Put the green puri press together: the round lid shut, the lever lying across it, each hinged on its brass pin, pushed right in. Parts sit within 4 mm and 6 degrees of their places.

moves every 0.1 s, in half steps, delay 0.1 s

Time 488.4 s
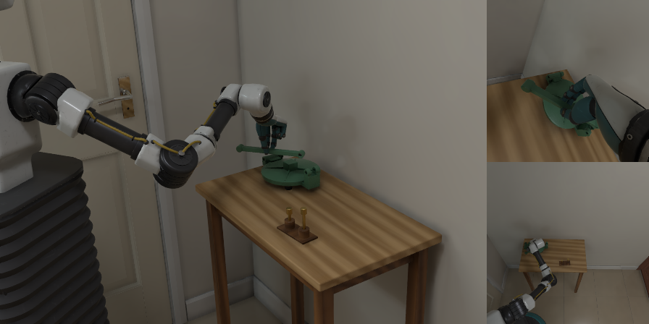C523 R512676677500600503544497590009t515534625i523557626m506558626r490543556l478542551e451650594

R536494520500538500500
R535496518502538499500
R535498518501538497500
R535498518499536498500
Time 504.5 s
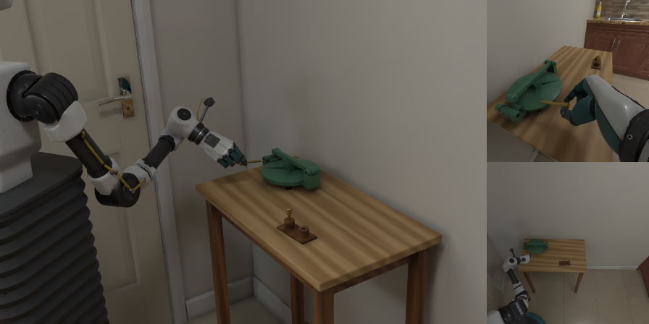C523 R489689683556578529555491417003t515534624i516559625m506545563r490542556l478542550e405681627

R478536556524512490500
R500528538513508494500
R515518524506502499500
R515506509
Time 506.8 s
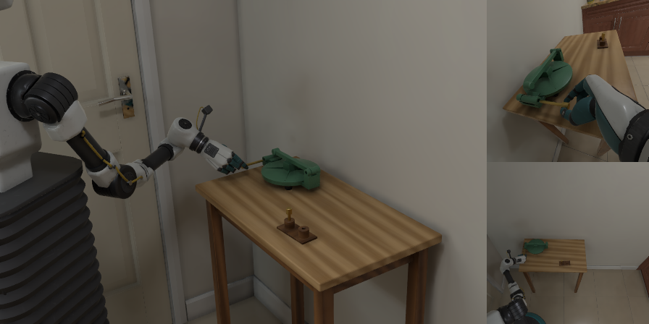C523 R490698696565567537549500413003t515534624i516559625m506545563r490542556l478542550e402678636

R508494505
R508496505
R508496505
R508496505
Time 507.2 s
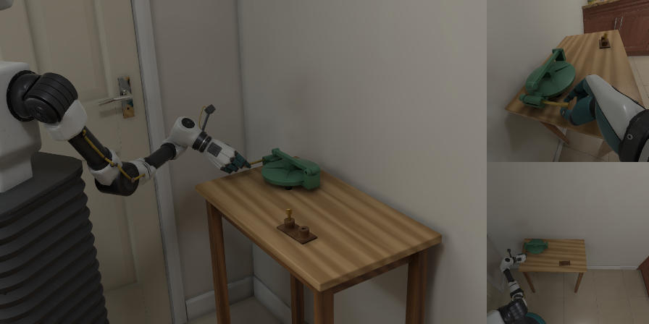C523 R493698698565567537549500413003t515534624i516559625m506545563r490542556l478542550e403677638

R508496505
R506496506
R506496506
R508496505
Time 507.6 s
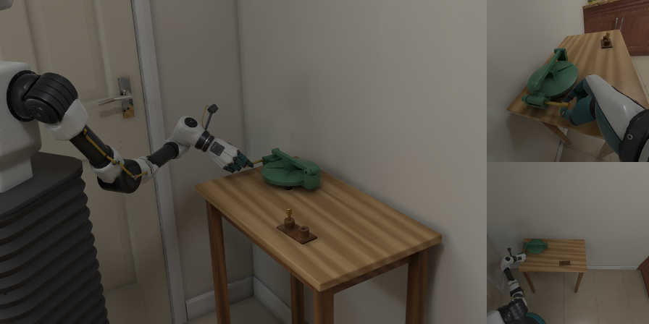C523 R495698699565567536549500413003t515534624i516559625m506545563r490542556l478542550e405675639

R508494505
R507494503
R507496503
R508496505
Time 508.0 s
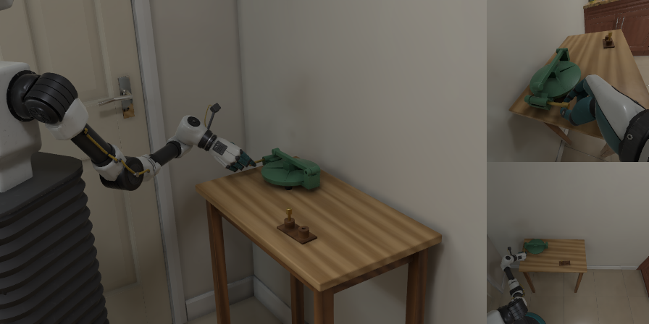C523 R497697700565567537549500413003t515534624i516559625m506545563r490542556l478542550e406674641

R508496505
R508496505t502513496i502486495r500501500
R508496505
R508494505
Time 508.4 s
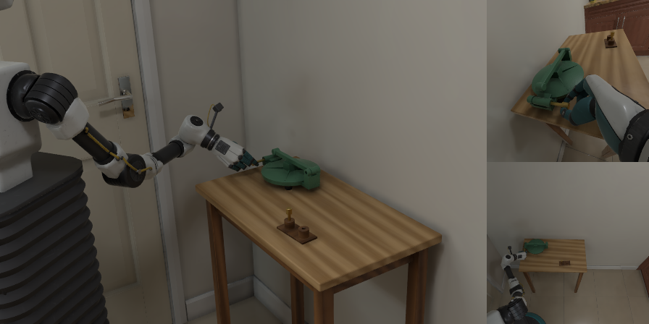C523 R499698701565567537549500413003t515533624i516559625m506545563r490543556l478542550e408673642

R506494506
R506496506
R507496503
R507496503
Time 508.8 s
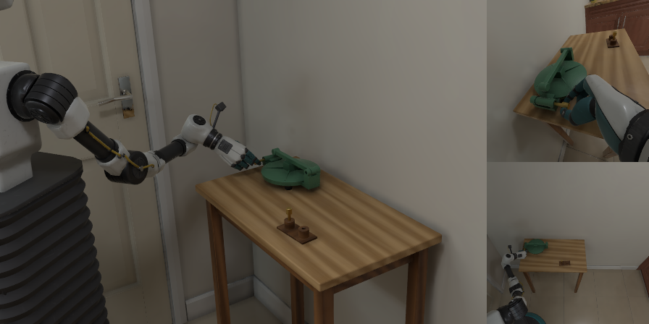C523 R501698703565567537549500413003t515533624i516559625m506545563r490543556l478542550e409671644

R508496505
R508494505
R508496505
R508496505
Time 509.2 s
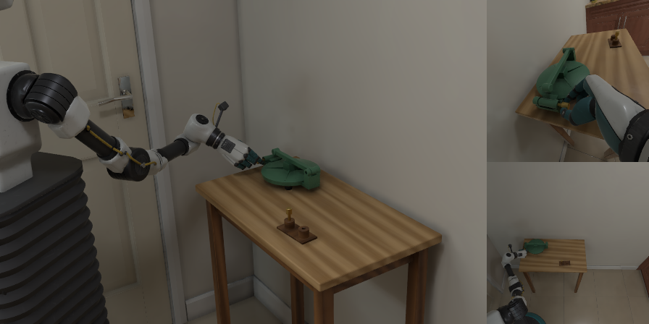C523 R503697704565567537549500413003t515533624i516559625m506545563r490543556l478542550e411669645

R508496505
R508496505
R504496502
hold
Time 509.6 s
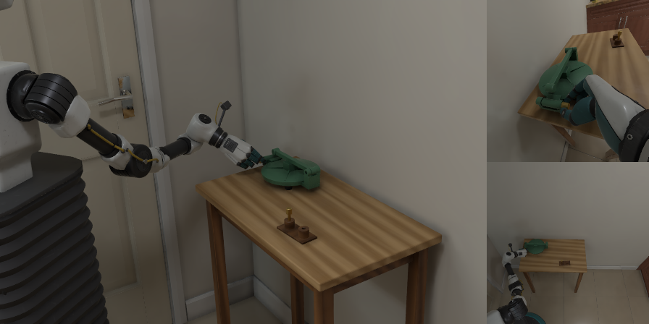C523 R505698705565567536549500413003t515533624i516559625m506545563r490543556l478542550e412667647

R500496500
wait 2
Rt501507498i501493498
Rt501500500i500499500
Rt500498500i500502500
Rt500496500i499504500
Rt500495500i499506500m500500502r500499502l500499501
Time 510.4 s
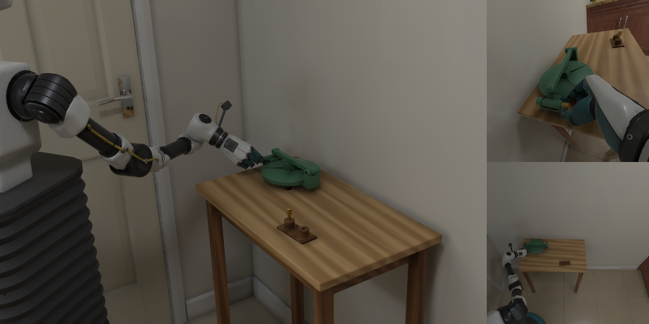C523 R505698705565567537549500413006t515532624i516560625m506545563r490543556l478542550e413667647

Rt500495500i499507500m500497504r500497503l501498505
Rt501498500i500504500m500499507r500499505l500499504
Rm500500504r500499503l501498504
Rm500500503r500500502l500499504
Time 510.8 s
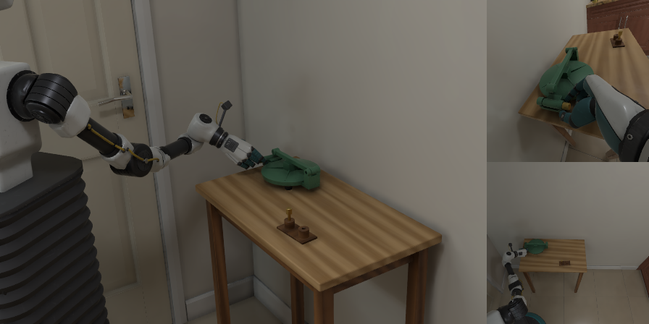C523 R505697705565567537549500413013t515527624i515566625m506542567r490541559l478540554e413667647

Rm500500502r500500502l501499504
Rm500500502r500500502
Rm500500502r500500502
Ri499502500m500500502r500500502l500500501
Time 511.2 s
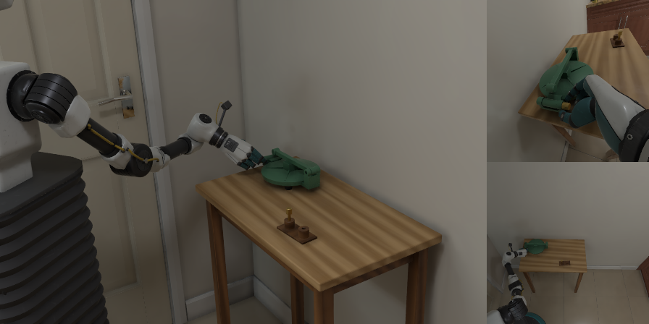C523 R505697705565567537549500413013t515527624i515566625m506543570r490541563l479539559e413667647

R491488496m500500502r500500502
R478474488m500500502r500500502
R475464475497498502500t500496500i500504500m500500502
R481464458487492506500i500503500m500501502r500499501
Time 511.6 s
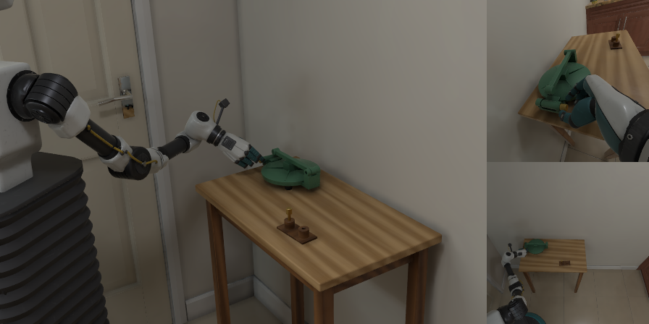C523 R503695703564567537550500413014t515527624i515568625m507543573r490541565l478539559e411669646

R495470447479488511500i500502500
R505480440472484512500
R512486440471482514500
R515488441469482515500
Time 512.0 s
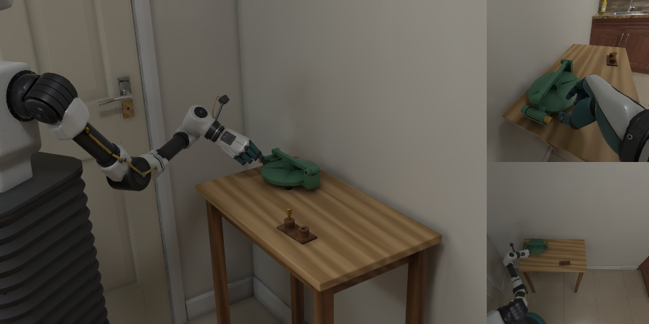C523 R502690692555577531558490419019t515523624i515571625m507543574r490540566l478539559e412674637

R515488441469482515500
R512488440471482514500
R512488440471484514500
R512488440469484515500
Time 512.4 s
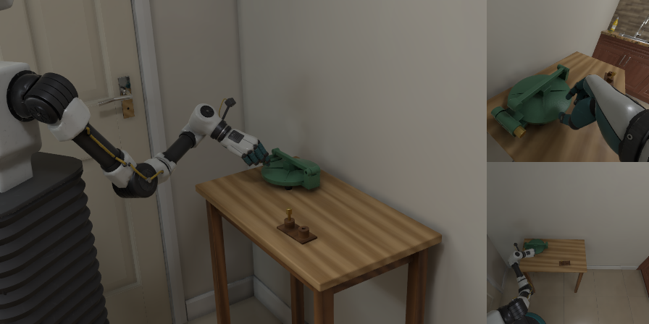C523 R505689679543588519570481431019t515523624i515571625m507543574r490540566l478539559e417675628

R513490442469482515500
R513490442471482514500
R513488442471482514500
R512488440469482515500
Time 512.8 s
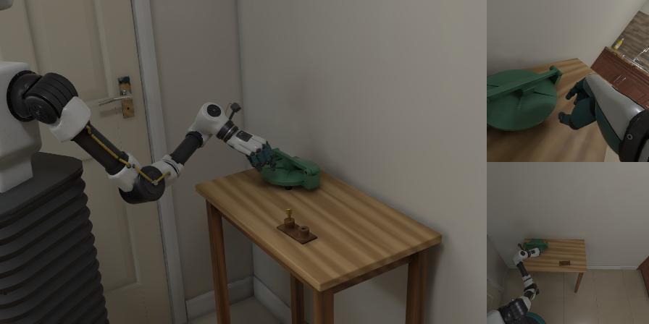C523 R508688666532595503580475446019t515523624i515571625m507543574r490540566l478539559e424675619

R512490440469482515500
R513490442471482514500
R512490443471482514500
R512490443471484514500
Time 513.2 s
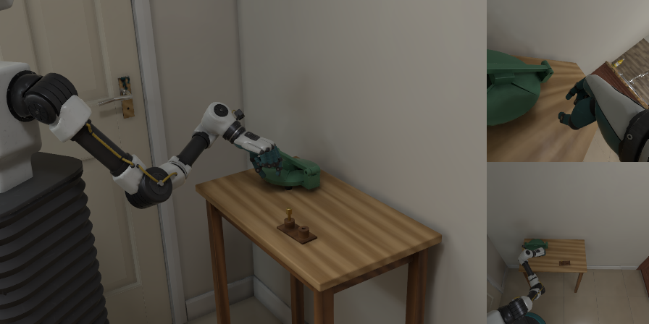C523 R511686653523596486589473464019t515523624i515571625m507543574r490540566l478539559e430672609

R512490440471484514500
R512492440469482515500
R511492442469482515500
R512492443471482514500
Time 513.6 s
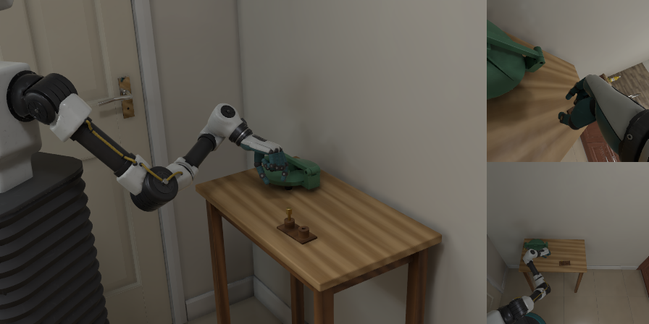C523 R514685640516593467596477482019t515523624i515571625m507543574r490540566l478539559e435668599

R512492443471482514500
R511492442471482514500
R511492442469482515500
R512492443471482514500
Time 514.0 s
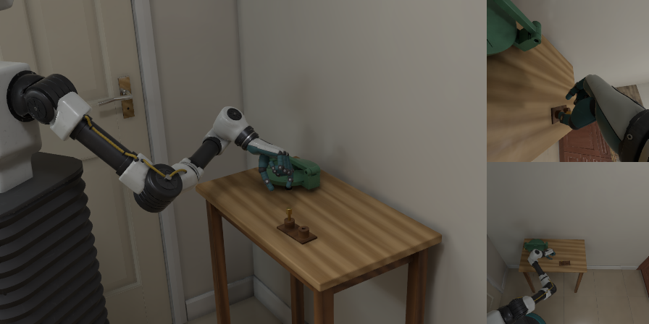C523 R517684626512585449599485499019t515523624i515571625m507543574r490540566l478539559e440663589

R511492446473484514500
R509492450475486513500
R507494458479488511500
R504494469485490507500
